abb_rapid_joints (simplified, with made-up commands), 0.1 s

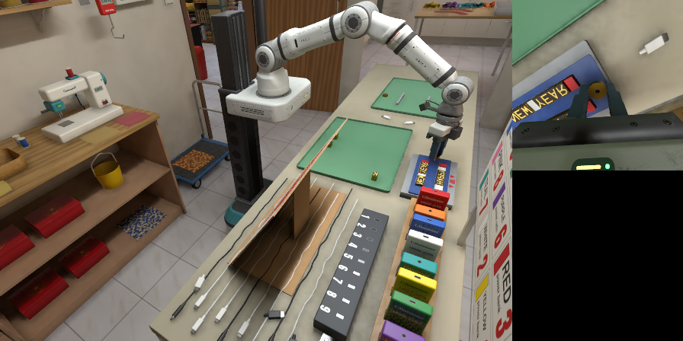R joints 8 63 62 0 55 -163, 752 -101 52, 0 0 -100, 42 91 0, 27. Torso joints 573. Base. Camera 706 -1103 642, -47 65 -59, 84 53 -9
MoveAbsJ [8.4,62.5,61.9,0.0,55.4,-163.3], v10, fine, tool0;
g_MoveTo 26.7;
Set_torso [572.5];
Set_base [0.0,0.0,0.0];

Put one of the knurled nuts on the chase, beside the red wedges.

MoveAbsJ [8.3,63.0,61.9,0.0,54.9,-163.3], v40, fine, tool0;
g_MoveTo 17.0;
Set_base [0.1,0.0,0.0];
